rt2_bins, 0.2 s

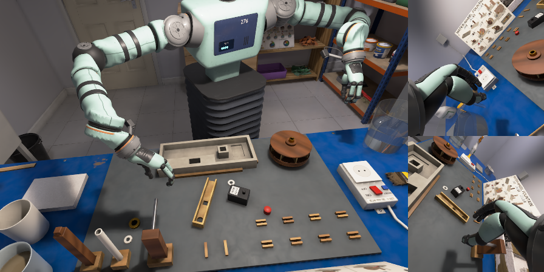R 472 -454 170, 0 0 -100, 68 73 0, 46, tips 13 10 105, 17 69 105, 3 69 105. L 480 211 218, 5 -3 -100, -92 39 -6, 16, tips 13 -25 105, 18 -54 106, 3 -54 105. Base. Camera 887 -469 650, -71 27 -66, 41 91 -7

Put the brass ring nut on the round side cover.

0 129 84 123 128 127 104 109 128 128 128 128 128 128 128 128 128 128 128 128 128 128 128 203 128 128 128 128 128 128 128 128 128 128 128 128
